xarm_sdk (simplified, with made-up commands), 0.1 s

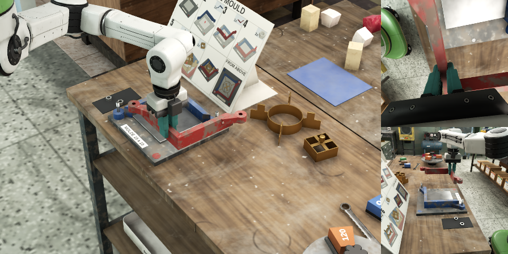R 707 -98 123, -1 -1 -100, 100 0 -1, 15. Base. Camera 30 -1167 1164, 44 63 -63, 81 -58 -1
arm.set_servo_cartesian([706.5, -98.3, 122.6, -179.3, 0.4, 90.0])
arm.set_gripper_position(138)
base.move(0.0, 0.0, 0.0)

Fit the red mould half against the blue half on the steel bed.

arm.set_servo_cartesian([709.0, -41.5, 123.6, -179.7, 0.3, 90.2])
arm.set_gripper_position(2)
